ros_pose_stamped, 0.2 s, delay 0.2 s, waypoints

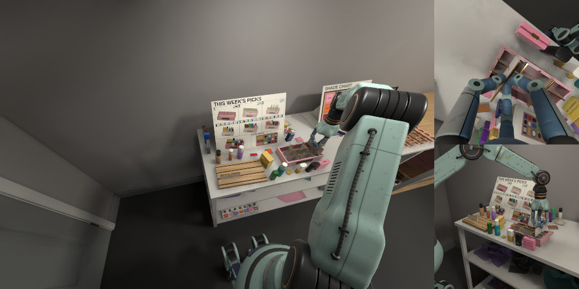R 400 -455 97, -8 -5 -100, -1 100 -5, 1, tips 0 -10 147, 6 4 146, -7 4 146. Base. Camera 48 191 693, 62 -16 -77, -25 -97 0
pose: {position: {x: 0.3997, y: -0.4552, z: 0.0969}, orientation: {x: 0.003, y: -0.999, z: 0.023, w: 0.042}}
gripper: {position: 0.0008}
thumb: {thumb_x: 0.0000, thumb_y: -0.0097, thumb_z: 0.1470}
index: {index_x: 0.0061, index_y: 0.0045, index_z: 0.1460}
middle: {middle_x: -0.0068, middle_y: 0.0041, middle_z: 0.1465}
base: {forward: 0.0000, left: 0.0000, turn_left: 0.000}

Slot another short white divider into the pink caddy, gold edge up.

pose: {position: {x: 0.4022, y: -0.4555, z: 0.0940}, orientation: {x: 0.004, y: -0.999, z: 0.022, w: 0.040}}
gripper: {position: 0.0000}
thumb: {thumb_x: -0.0010, thumb_y: 0.0013, thumb_z: 0.1412}
index: {index_x: 0.0000, index_y: -0.0035, index_z: 0.1411}
middle: {middle_x: 0.0005, middle_y: -0.0039, middle_z: 0.1403}
base: {forward: -0.0003, left: -0.0003, turn_left: 0.000}
